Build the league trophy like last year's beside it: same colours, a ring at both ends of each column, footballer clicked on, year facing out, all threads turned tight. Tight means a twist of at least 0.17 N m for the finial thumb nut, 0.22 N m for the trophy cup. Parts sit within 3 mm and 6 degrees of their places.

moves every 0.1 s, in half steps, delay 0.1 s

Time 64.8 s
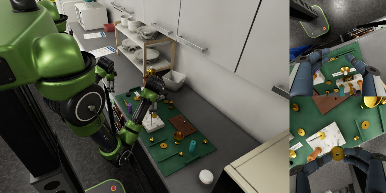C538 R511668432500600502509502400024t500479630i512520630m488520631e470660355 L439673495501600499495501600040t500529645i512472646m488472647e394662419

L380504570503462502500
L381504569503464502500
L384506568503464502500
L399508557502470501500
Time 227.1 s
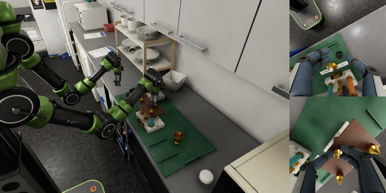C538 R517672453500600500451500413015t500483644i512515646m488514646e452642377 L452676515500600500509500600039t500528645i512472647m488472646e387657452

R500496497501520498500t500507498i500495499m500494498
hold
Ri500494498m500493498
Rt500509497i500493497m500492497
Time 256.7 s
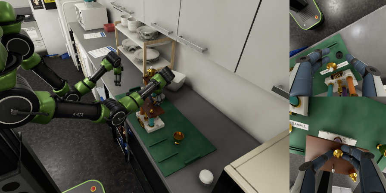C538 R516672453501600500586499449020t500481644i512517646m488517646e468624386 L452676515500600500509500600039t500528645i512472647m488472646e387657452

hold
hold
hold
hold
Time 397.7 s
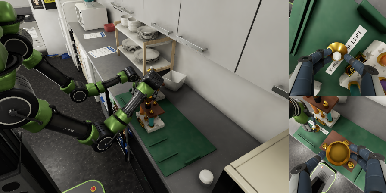C538 R505654447519586547593500462059t500461645i512538647m488537646e452648366 L487700507500600500557500582030t500524645i512477646m488478646e400651453

hold
R500500500500502500500t500504500i500496500m500496500
R500500500500512500500t500505500i500495500m500495500
R494500501498552499500t500505500i500495500
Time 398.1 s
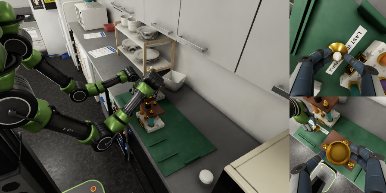C538 R505654447520587546592500461055t500464646i512536647m488535647e451648366 L487700507500600500557500582030t500524645i512477646m488478646e400651453

R492500501498598499500t500500499i500495500m500501500
R491500503500632500500t500499500i500499500m500501500
R491498506501648498500t500504499i500498499m500497499
R494496508502652497500t500508499i500495499m500494499
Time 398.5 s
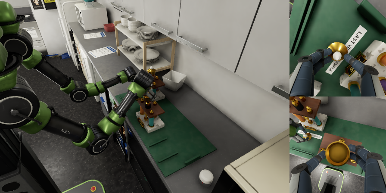C538 R505655447540587528559499420054t500463645i512533647m488535647e441653366 L487700507500600500557500582030t500524645i512477646m488478646e400651453

R496496509502652497500t500511498i500492498m500492499
R500496510503652495500t500510499
R500494510503644495500
R500494507502604494500
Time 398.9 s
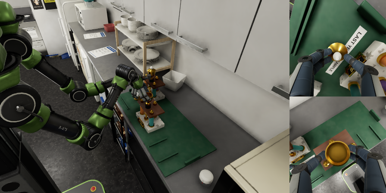C538 R505655448547587487477498403051t500465645i512533646m488533646e436650376 L487700507500600500557500582030t500524645i512477646m488478646e400651453

R500494503
Rt500508499i500491499
R500494497501506498500
hold
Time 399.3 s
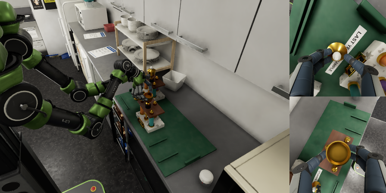C538 R505655448542586472445499417051t500466645i512534647m488534646e436647381 L487700507500600500557500582030t500524645i512477646m488478646e400651453

hold
hold
R498496499500496500500t500504499i500495499m500496499
R498496496500488500500t500499500i500499500m500499500
R497496493500446500500t500498500i500501500m500501500
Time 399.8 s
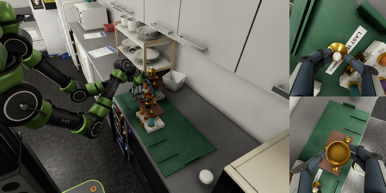C538 R505655448542587472445499416052t500466645i512535647m488535646e436647381 L487700507500600500557500582030t500524645i512477646m488478646e400651453

R495498489500402500500t500497500i500502500m500503500
R496498488500368500500t500497500i500502500
R498498486502352501500
R500498486502348501500
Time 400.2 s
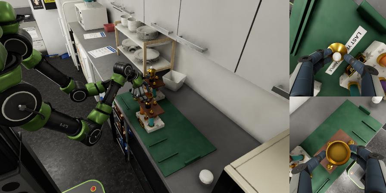C538 R505655448550587496495498400057t500463645i512537647m488537646e436653370 L487700507500600499557500582030t500524645i512477646m488478646e400651453

R502498487502346501500
R502498490503344502500
R503496492503352502500
R502494494505392503500
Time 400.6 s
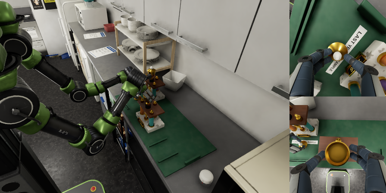C538 R505655447535587535573498432059t500462645i512537647m488537646e447651366 L487700507500600500557500582030t500524645i512477646m488478646e400651453

R499494494503440502500
hold
hold
hold
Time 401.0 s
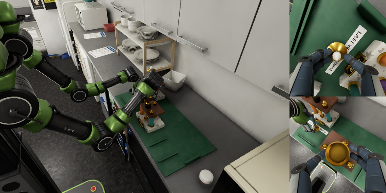C538 R506654447519587546593500462059t500462645i512537647m488537646e452648366 L488700507500600500557500582030t500524645i512477646m488478646e400651453

Ri500500499
hold
Rt500504500i500495499m500496500
R498500499500502500500t500505500i500495500m500495500
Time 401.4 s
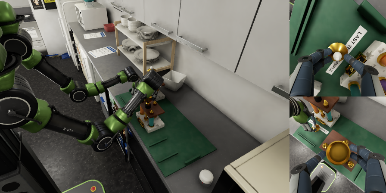C538 R505654446519587546593500462058t500462645i512537646m488537646e452648367 L487700507500600500557500582030t500524645i512477646m488478646e400651453

R498500499500512500500t500505500
R494500501500552500500t500499500i500500501m500495500
R492500504500598500500t500503500i500498500m500498500
R491500506500632500500t500507499i500496500m500496500
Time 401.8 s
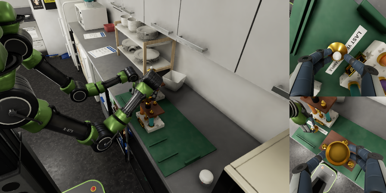C538 R506655447526587542586500448054t500463646i512534647m488534647e447650365 L487700507500600500557500582030t500524645i512477646m488478646e400651453

R490498508501648498500t500511498i500493499m500494499
R493496507502652497500
R496496509502652497500i500493499m500492499
R499496509502652497500
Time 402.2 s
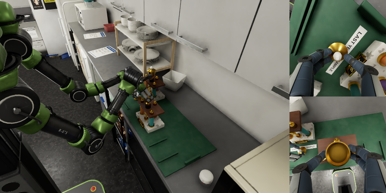C538 R505655447548587508520498402051t500466645i512533647m488534647e437653369 L487700507500600500557500582030t500524645i512477646m488478646e400651453

R499496509503644495500
R498494506502604494500
R498494503502558494500
hold
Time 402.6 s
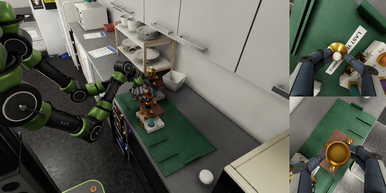C538 R505655448542587474449499414051t500466645i512533647m488535647e436647380 L487700507500600500557500582030t500524645i512477646m488478646e400651453

hold
hold
hold
R497496500500498500500t500504499i500496499m500495499
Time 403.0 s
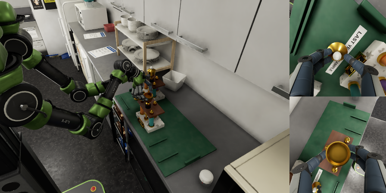C538 R505655448542586472445500417051t500466645i512533647m488535647e436647381 L487700507500600500557500582030t500524645i512477646m488478646e400651453

R496496499500488500500t500499500i500499500m500499500
R495496497500448500500t500498500i500502500m500501500
R494498491500402500500t500497500i500503500m500503500
R496498488500368500500t500497500m500503500
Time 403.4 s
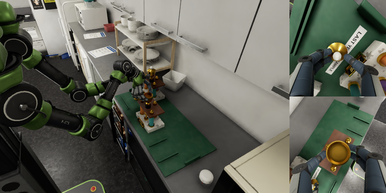C538 R505655448547587482466499406055t500464645i512536647m488536647e435650376 L487700507500600499557500582030t500524645i512477646m488478646e400651453

R499498484502352501500m500502500
R502498487502348501500
R504498488502346501500i500501500m500499500
R504498491502346501500
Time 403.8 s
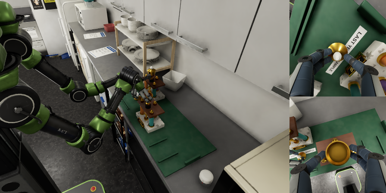C538 R505655447544587522547498412058t500462645i512537647m488538647e440653366 L487700507500600500557500582030t500524645i512477646m488478646e400651453

R504496491503352502500
R503494492503394502500
R500494493503440502500
R498496496
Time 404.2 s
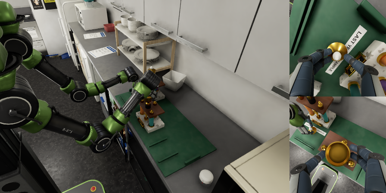C538 R506655447520586546592500461058t500462645i512538647m488537647e451648366 L488701507500600500557500582030t500524645i512477646m488478646e400651453

hold
hold
hold
hold
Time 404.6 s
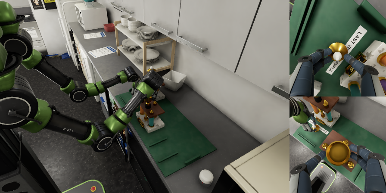C538 R505654447519587546593500462058t500462645i512538647m488537647e452648367 L487700507500600500557500582030t500524645i512477646m488478646e400651453

R498498499500502500500t500504501i500495500m500496500
R498498499500512500500t500505501m500495500
R494500501500552500500t500505500i500495499m500495499
R492500501500598500500t500500499i500494500m500499500
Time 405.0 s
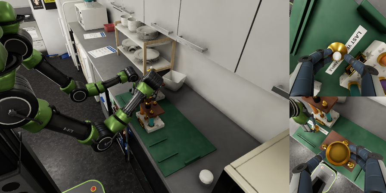C538 R506655447523587544589500455053t500464646i512534647m488535647e450649366 L488700507500600500557500582030t500524645i512477646m488478646e400651453

R489500505500632500500t500503499i500498499m500498499
R491498506501648498500t500507499i500496500m500496500
R494498508501652498500t500511499i500494499m500493499
R496498509502652497500i500493499
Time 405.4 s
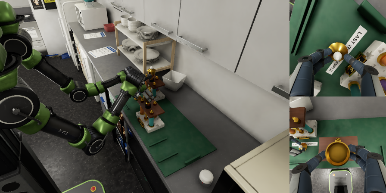C538 R505655447547587514531499405052t500465645i512533647m488534647e438653367 L487700507500600500557500582030t500524645i512477646m488478646e400651453

R499498509502652497500m500493499
R499496509502644497500
R500496507502606494500
hold
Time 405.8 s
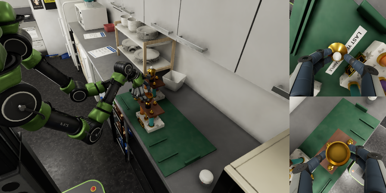C538 R505655448542587474449499414051t500466645i512534647m488535647e436648379 L487700507500600500557500582030t500524645i512477646m488478646e400651453

hold
R497496498501506498500
hold
hold
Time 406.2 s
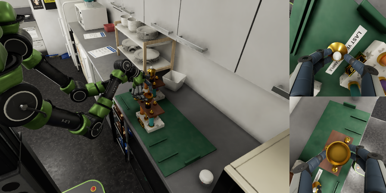C538 R505655448542587472445500417051t500466646i512534647m488535647e436647381 L487700507500600500557500582030t500524645i512477646m488478646e400651453

hold
R497498498500498500500t500504499i500496499m500496499
R497498498500488500500t500499500i500499500m500499500
R496498495500448500500t500498500i500502500m500502500
R494498491500402500500t500497500i500503500m500503500
R496498488500368500500t500497500i500503500m500503500
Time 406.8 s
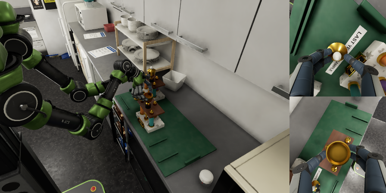C538 R505655448547587482466499406055t500464646i512536647m488537647e435650376 L487700507500600499557500582030t500524645i512477646m488478646e400651453

R499498484502352501500
R502498487502348501500t500498500i500501500m500501500
R504498488502346501500m500499500
R504496491503346500500m500499500
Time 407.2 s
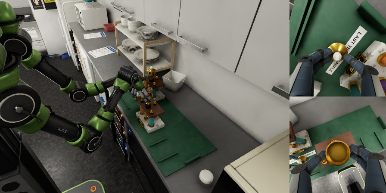C538 R505655447546587517538498407059t500462646i512538647m488538647e440653366 L487700507500600500557500582030t500524645i512477646m488478646e400651453

R506496492503354502500
R502494494503394502500
hold
R498496496502478501500
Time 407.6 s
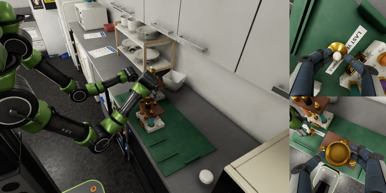C538 R506655447521587546591499460059t500461646i512538647m488538647e451648366 L488701507500600500557500582030t500524645i512477646m488478646e400651453

hold
hold
hold
R500498497499502502500t500505500i500495500m500495500
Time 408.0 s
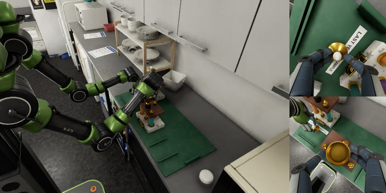C538 R505655447519586546593500462059t500461646i512538647m488538647e452648366 L487700507500600500557500582030t500524645i512477646m488478646e400651453

R498498499499512502500
R494500501500552500500t500505500i500495500m500495500
R491500503498598499500t500500499i500494500m500499500
R489500505501632498500t500502499i500498499
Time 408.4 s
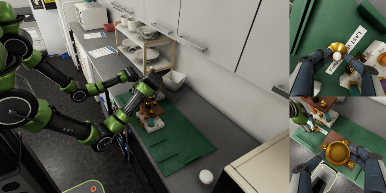C538 R505655447529587539581500441053t500464646i512534647m488534647e447650365 L488700507500600500557500582030t500524645i512477646m488478646e400651453

R491498506501646498500t500506499i500496499m500496499
R494498508502652497500t500510499i500494499m500493499
R496496509502652497500t500510499i500493499m500493499
R499496509502654497500
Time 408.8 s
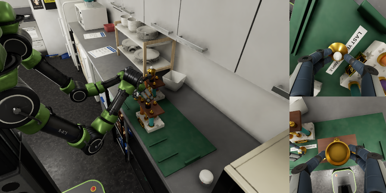C538 R505655447548587508520498402052t500465645i512533647m488533647e437653369 L487700507500600500557500583030t500524645i512477646m488478646e400651453

R501496508502644497500
R501496506502604494500m500493499
R499494502501558496500
R498496499
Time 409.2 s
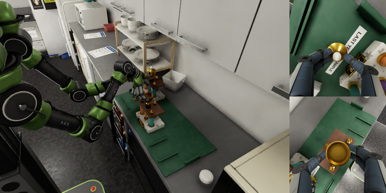C538 R505655448542587474449499414051t500466645i512534647m488534647e436647381 L487700507500600500557500582030t500524645i512477646m488478646e400651453

R498496499501506498500
hold
hold
R497496498500496500500t500504499i500496499m500496499
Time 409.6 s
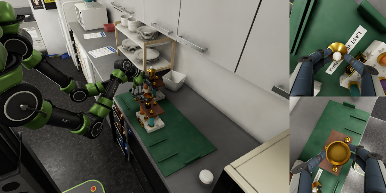C538 R505655448541587472444500417051t500465645i512534647m488534647e436647381 L487700507500600500557500582030t500524645i512477646m488478646e400651453

R497496498500488500500t500500499i500499500m500499500
R496498495500448500500t500498500i500502500m500502500
R495498489500402500500t500497500i500503500m500503500
R498498486500368500500
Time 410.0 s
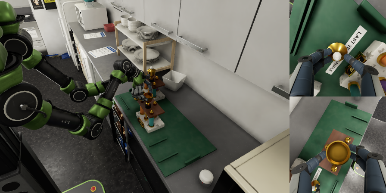C538 R505655448545587478458499409055t500464645i512536647m488536647e435650376 L487700507500600499557500582030t500524645i512477646m488478646e400651453

R499498484502352501500m500502500
R500498486502348501500i500501500m500501500
R502498490503346502500
R504496491503346502500
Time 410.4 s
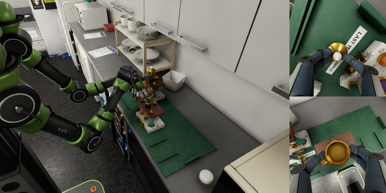C538 R505655447544587522547498412058t500462645i512538647m488537647e440653366 L487700507500600500557500582030t500524645i512477646m488478646e400651453

R505496493503352502500
R503494492504394501500
R499494494503440502500
R496496495
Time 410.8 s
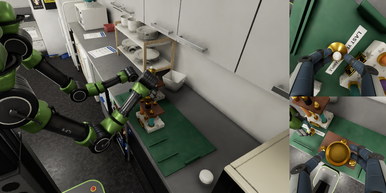C538 R506655447522587545590499457059t500462645i512538647m488537647e451648366 L488701507500600500557500582030t500524645i512477646m488478646e400651453

hold
hold
Ri500500499
hold
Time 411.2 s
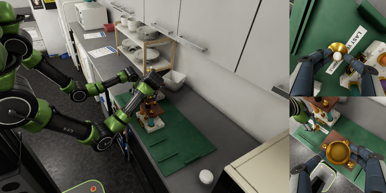C538 R505655446519587546593500462059t500462645i512538647m488537647e452648366 L487700507500600500557500582030t500524645i512477646m488478646e400651453

Rt500504501i500495500m500496500
R498498499500502500500t500505500i500495500m500495500
R498498499500512500500t500505500i500495500m500495500
R494498501500552500500t500499500i500499500m500499500
